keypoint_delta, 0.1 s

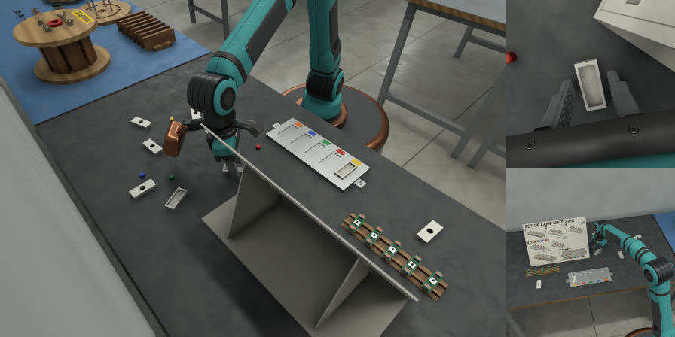R -54 618 574, 17 98 -1, -8 0 -100, 42. Base. Camera 636, -1 74 67, 100 1 0

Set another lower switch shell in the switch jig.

R500500500498499475502499525
